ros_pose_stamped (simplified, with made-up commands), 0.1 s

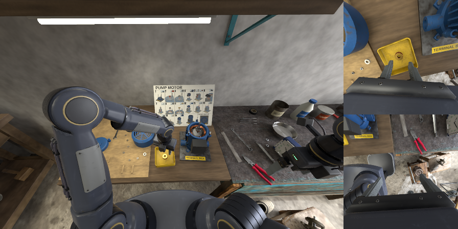R 173 -380 1172, 0 0 -100, 0 -100 0, 104. L 366 22 946, 0 0 -100, -36 -93 0, 42. Base. Camera 51 -4 1576, 69 -2 -73, -3 -100 0
right_pose: {position: {x: 0.1728, y: -0.3804, z: 1.1716}, orientation: {x: 1.000, y: 0.001, z: 0.001, w: 0.001}}
right_gripper: {position: 0.1040}
left_pose: {position: {x: 0.3658, y: 0.0217, z: 0.9460}, orientation: {x: -0.983, y: 0.184, z: 0.000, w: 0.002}}
left_gripper: {position: 0.0417}
base: {forward: 0.0000, left: 0.0000, turn_left: 0.000}

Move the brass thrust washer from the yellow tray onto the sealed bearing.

right_pose: {position: {x: 0.1726, y: -0.3803, z: 1.1717}, orientation: {x: 1.000, y: 0.001, z: 0.001, w: 0.001}}
left_pose: {position: {x: 0.3631, y: 0.0303, z: 0.9178}, orientation: {x: -0.984, y: 0.175, z: 0.000, w: 0.003}}
base: {forward: -0.0001, left: -0.0001, turn_left: 0.000}
